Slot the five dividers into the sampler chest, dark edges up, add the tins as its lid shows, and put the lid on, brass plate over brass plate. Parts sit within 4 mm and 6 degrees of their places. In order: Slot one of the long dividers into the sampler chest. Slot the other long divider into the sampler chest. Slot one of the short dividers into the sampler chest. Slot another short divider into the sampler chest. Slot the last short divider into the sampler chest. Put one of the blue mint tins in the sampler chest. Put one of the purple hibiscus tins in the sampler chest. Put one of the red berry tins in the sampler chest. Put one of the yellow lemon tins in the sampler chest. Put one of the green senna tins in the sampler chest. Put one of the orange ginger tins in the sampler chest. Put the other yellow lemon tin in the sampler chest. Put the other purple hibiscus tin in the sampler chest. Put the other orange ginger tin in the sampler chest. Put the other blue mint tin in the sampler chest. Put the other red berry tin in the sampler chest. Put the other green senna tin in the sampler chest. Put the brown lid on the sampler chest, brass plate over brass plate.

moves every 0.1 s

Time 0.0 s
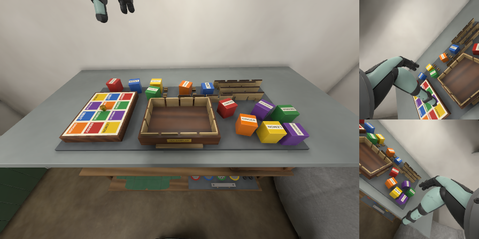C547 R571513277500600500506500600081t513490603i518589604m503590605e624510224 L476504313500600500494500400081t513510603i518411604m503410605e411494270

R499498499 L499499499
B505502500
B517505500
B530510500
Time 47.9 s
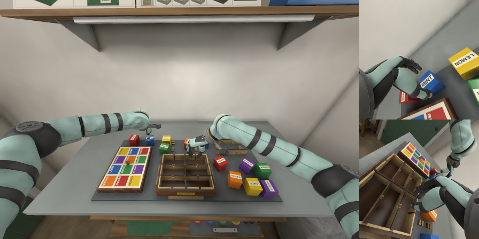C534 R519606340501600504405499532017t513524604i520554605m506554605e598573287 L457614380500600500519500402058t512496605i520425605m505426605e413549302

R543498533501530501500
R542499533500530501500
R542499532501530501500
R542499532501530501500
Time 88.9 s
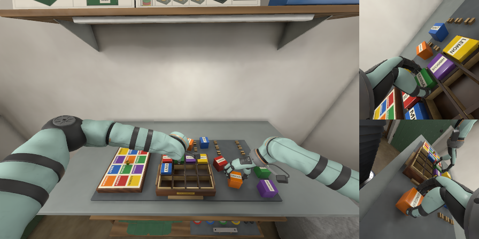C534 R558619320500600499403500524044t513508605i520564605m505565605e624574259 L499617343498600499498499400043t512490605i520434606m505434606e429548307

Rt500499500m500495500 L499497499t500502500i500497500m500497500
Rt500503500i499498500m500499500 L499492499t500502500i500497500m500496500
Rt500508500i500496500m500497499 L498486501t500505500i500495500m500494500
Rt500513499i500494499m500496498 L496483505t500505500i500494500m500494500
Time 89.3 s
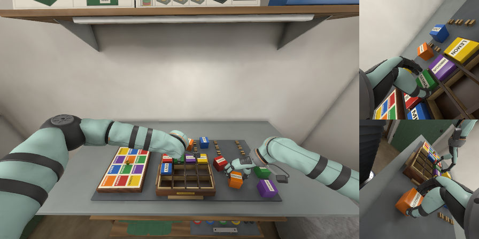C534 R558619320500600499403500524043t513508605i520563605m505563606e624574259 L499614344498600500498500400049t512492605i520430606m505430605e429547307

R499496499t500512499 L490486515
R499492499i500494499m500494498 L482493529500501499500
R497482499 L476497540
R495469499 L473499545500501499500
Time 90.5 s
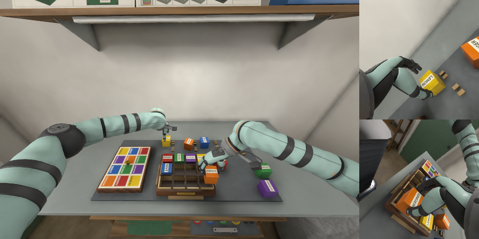C534 R528604316501600499400501502041t513509605i520563605m506563605e610570278 L480614379500600499495499400058t512496605i520425606m505426606e425554306

R492503497
R498501498
L500498498
hold
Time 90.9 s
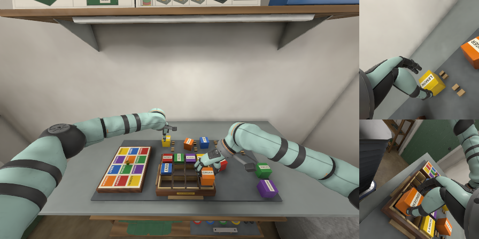C534 R525605316500600499400500501041t513509605i520563605m506563605e609572279 L480614379500600499495500400058t512496605i520425606m505426606e425554306

hold
R499501499 L500501499e504499501
R499504499500500501500 L501505498501500500500t501498500i500501500m500503500
R500510499 L502509498t501495500i500504500m500505500
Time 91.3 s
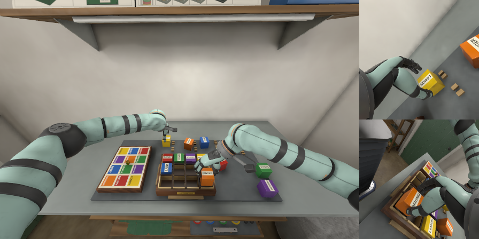C534 R525607316499600499400499501041t513509605i520563605m506563605e609573278 L481616379500600500495500400056t513495605i520426606m505427606e425553306

R500516499 L501511499
R499520499 L500507499t500496500i500504500m500505500
R499520499t501509499i499496499m500496499 L500503498t500496500i500504500m500505500
R500515499t500503500i500499500m500499500 Lt500496500i500504500m500505500
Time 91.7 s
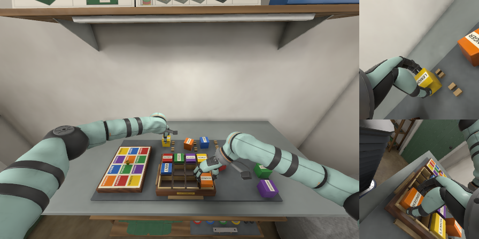C534 R525616316499600499400499501042t513509605i520563605m506563605e608578277 L481619379500600500495500400046t513490605i520431606m505433606e426556306

R500508499t500499500i500501500m500501500 Lt500496500i500504500m500506500
Rt500499500i500501500 Lt500501500i500505500m500501500
Rt500498500i500502500m500502500 Li500505500
R500494499500501501500t500497500i500502500m500502500 Li500505500
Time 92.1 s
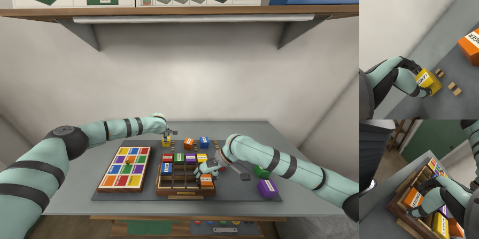C534 R525617316499600499400499501045t513507605i520565605m506565605e608579277 L481619379500600500495500400044t513491605i520435606m505434606e426556306

R500488499t500497500i500503500m500503500 Lt500495500i500501500m500503499
R504484498t500494500i500509500m500509500 Lt500489499i499502499m500505499
R511484498t500497500 Lt501485498i499503499m500507498
R526489497t500499500 L499495499t501487499i499505499m500506499
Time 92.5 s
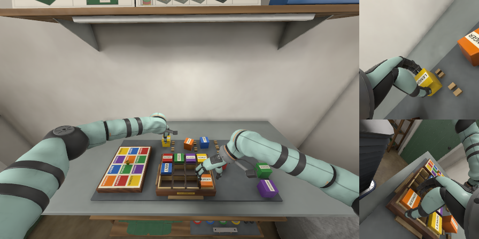C534 R529611315498600499400498502058t513503605i520573605m506573605e611576276 L481619379500600500495500400041t513489604i520435605m505435605e426556306

R540495496501500499500 L499489498i500506499m500507498
R549498494 L501474496500502500500
R553499494500501499500 L501461491500505500500
R554499494 L501459478500514500500
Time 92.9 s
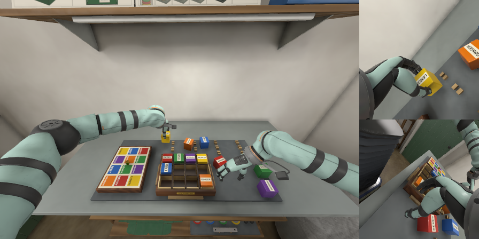C534 R551611313499600500400499503058t513503605i520574605m506574605e622571263 L481607376500600500488501401041t513489605i520436605m506436605e422550305

R553498495 L502464464500524500500
R553498495500501499500 L502474454500532500500
R553499495 L503485447499537500500
R549500495 L504493445499538500500e470498484
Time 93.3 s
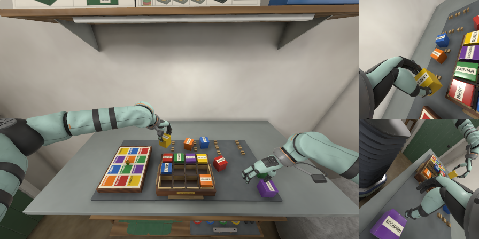C534 R575611312499600500400499504058t513503605i520574605m506574605e630565249 L483598356500600501443501418041t513489605i520436605m506436605e407545299

R544501496 L504497445499539500500
R531505497500500499500 L504499444499539500500
R518508498 L504500445499538500500
R508505499 L504500446499538500500
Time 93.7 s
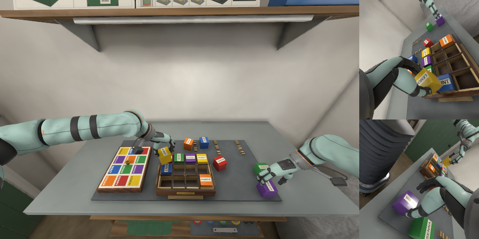C534 R587614311499600500400499504058t513503605i520574605m506574605e632563244 L485598332500600501407500463041t513489605i520436605m506436605e397546293

L504501449498535499500
L502507460498528499500
L502511472499520500500
L501509484499511500500
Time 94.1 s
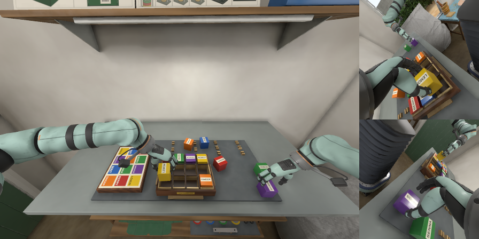C534 R587614311500600500400500504058t513503605i520574605m506574605e632563244 L486601317500600500400500500041t513489605i520436605m506436605e395551292

R499499499 L500504494499504500500
hold
L499499498
hold
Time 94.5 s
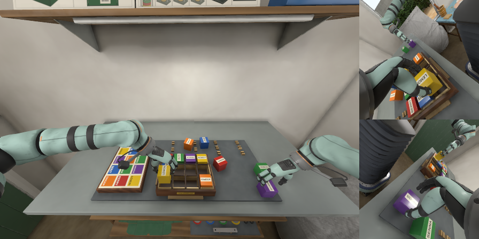C534 R587614311500600500400500504058t513503605i520574605m506574605e632563244 L486602316500600500400500501041t513489605i520436605m506436605e395552292

hold
R499501498500501500500 L500500499501500500500
R498505498t500502500i500497500m500497500 L500503499
R499509499t500504500i500495500m500495500 L500510499501500500500
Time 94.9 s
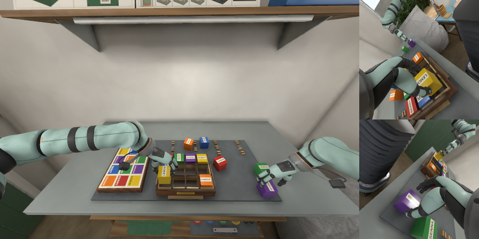C534 R587616311500600500400500505056t513504605i520573605m506573605e632564243 L486604316500600501400500501041t513489605i520436605m506436605e395552292

R499511499500500499500i500495500 L499517499
R499507499t500504500i500495500m500495500 L499522499501500500500
R499502499t500504500i500495500m500495500 L499525499t501491499i499504500m500505499
R499500498i500495500m500495500 L499521499t500497500i500501500m500502500
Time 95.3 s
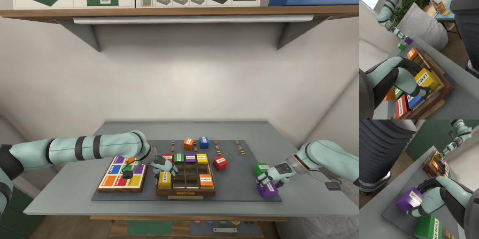C534 R587619311501600500400501505046t513509605i520567605m506567605e632566244 L486614316500600501400500501041t513490605i520435605m506436605e395558292

Rt499504500i500495500m500495500 L499514499t500501500i500499500m500499500
Rt499504500i500495500m500495500 L500507498t500501500i500499500m500499500
Rt500503500i500499500m500499500 Lt500502500i500498500m500498500
Rt501508499i499498500m500498499 L500494499t500502500i500497500m500497500
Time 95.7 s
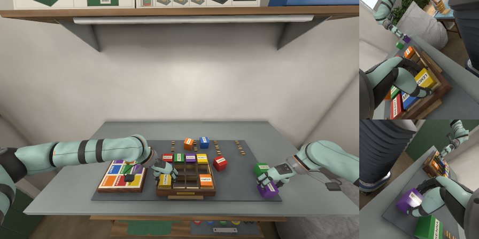C534 R587619310501600500400501505043t512509605i520564605m506565606e632566244 L486617316500600501400500501045t513492605i520434605m506434605e396561292

Rt501512498i499497499m500496498 L500488500t500503500
Rt501511499 L501484503500498500500t500506500i500492500m500492500
Rt501512499i500493499m499493499 L504483509500494500500t500504500
R499494499t501511499 L510489523500486499500
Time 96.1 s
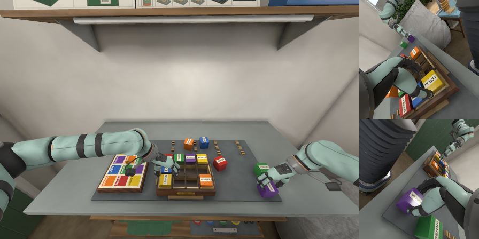C534 R587619311501600500400501505041t513511604i520565605m505565605e632566244 L488611320500600501400500494057t513496605i520426605m506427605e397557293

R499488499 L517496536500478499500
R498476500500502500500 L521498544500473500500
R493464500500504500500 L522499547500470500500
R479463500500510500500 L522499548501470499500t500499500e535495518
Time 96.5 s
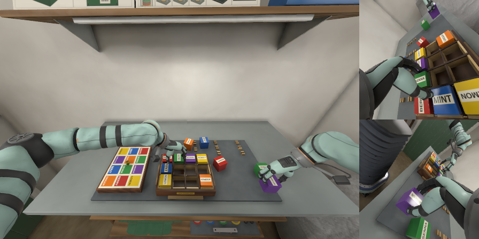C534 R584608311501600500401501510041t513511604i520564605m505564606e632560243 L497611339500600500411500455059t513497605i520425605m506426605e407556300

R465469501500517500500 L522499548501470499500
R454480502500523500500 L522498549501469500500
R447491502500526500500 L522498548501470500500
R445497502500527501500 L521499545501472500500
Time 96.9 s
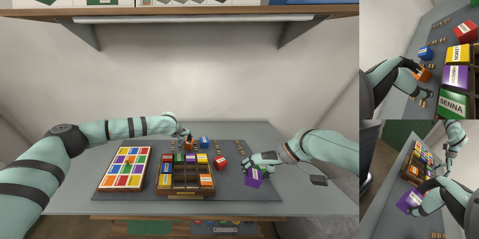C534 R564601312502600499410502544041t513511604i520564605m505564606e631556246 L508611361500600499439499420058t513496605i520425605m506426605e426554306

R444498502501527501500 L518500540501475500500
R443498502501527501500 L512503528502482500500
R442498502501527501500 L506506516502489500500
R442497502501528501500 L502504507501495500500
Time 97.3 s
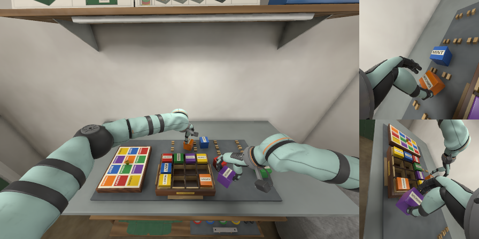C534 R540601313501600499436502576041t513511605i520564605m505564606e623561263 L512613372500600499460499409058t513496605i520425605m506426605e442556308

R443497502500528500500 L500501501
R443498503500527500500e444508556
R444498503501527500500
R445498502502527500500
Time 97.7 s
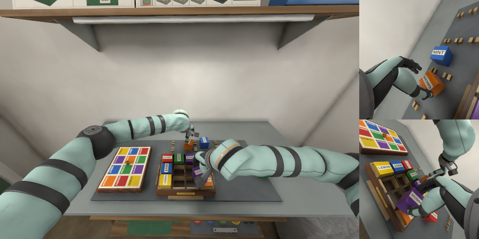C534 R516601315501600498473502596041t513511604i520564605m505564606e600563287 L513613372500600500460500408058t513496605i520425605m506426605e444557308

R448498501501525500500
R459499500501520500500 L499498499
R471501500501515500500
R484501500501509501500
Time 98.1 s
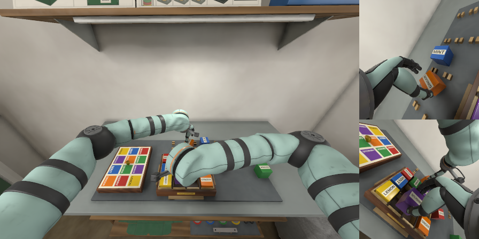C534 R500602316501600500500500600041t513511605i520564605m505564606e576556299 L513613372500600500460500408058t513496605i520425605m506426605e444557308

R494500499
R500500498500501501500
R501499499
hold
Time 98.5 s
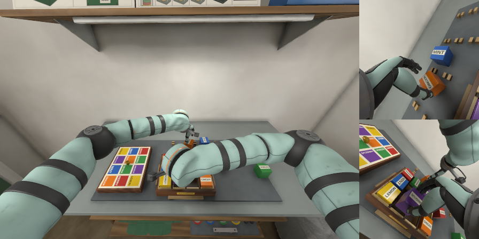C534 R499602316500600500502500600041t513511605i520564605m505564606e573555299 L513613372500600500460500408058t513496605i520425605m506426605e444557308

Rt499512499i499494499m500494498
L499499498
R500500499501500499500 L500502498501499500500
R500503499502500498500 L501505498t500499500i500503500m500503500
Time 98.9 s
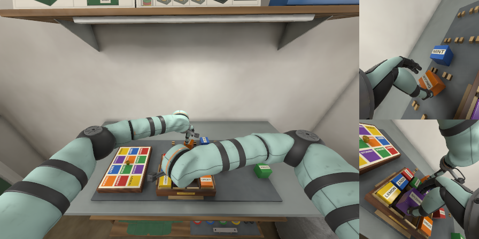C534 R499603316501600501502499600041t512510605i520564605m505564605e573555299 L513614372500600501461500408058t513496605i520425605m506426605e444557308

R500510499 L501509498t500496500i500505500m500505500
R501517499501501499500 L500511498
R501522499 L500508498i500505500m500505500
R500524498t501509499i500496500m500496499e500524498 L500503499t499496500i500505500m500505500
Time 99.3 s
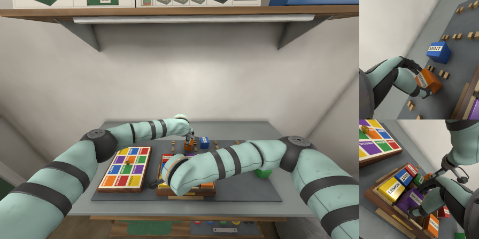C534 R499612316503600502503498600041t512510605i520564605m505564605e572560299 L513619372500600501461500408049t513492605i520431605m506431605e445560307

R500520498t500503500i500499500m500499500 Li500505500m500505500
R500514498t500499500i500501500m500501500 Lt500497500i500505500m500505500
R500507498t500499500i500501500m500501500 Lt500496500i500505500m500505500
R500500498t500498500i500502500m500502500 Lt500501500i499500500m500501500
